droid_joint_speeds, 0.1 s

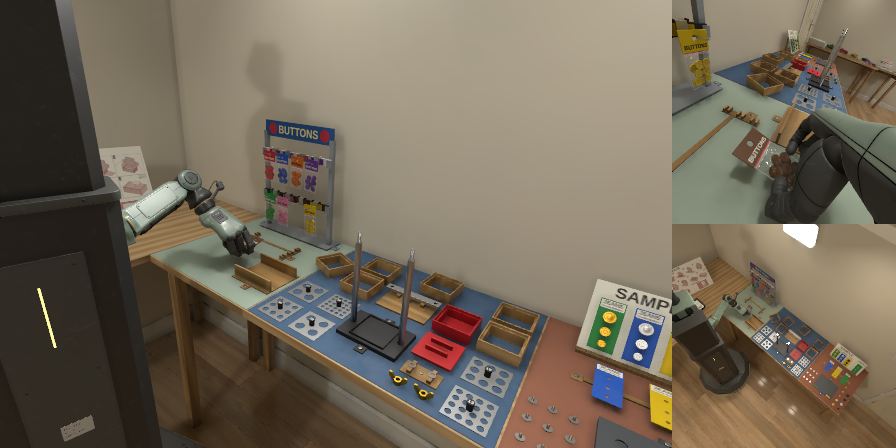R joints 62 6 100 140 96 -78, 176 -485 31, 7 -30 -95, -97 -24 0, 23, tips 23 27 129, 22 85 130, 8 53 79, -14 51 70. Torso joints 638. Base. Camera -827 -32 552, 72 -60 -36, -63 -78 4

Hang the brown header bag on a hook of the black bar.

[0.00, -0.18, 0.06, -0.21, -0.73, 0.59, 0.93, 0.000, 0.000, 0.000, 0.000, 0.000, 0.000, 0.000, 0.000, 0.000, 0.000, 0.010, -0.014, 0.000, 0.000, 0.000, 0.00]
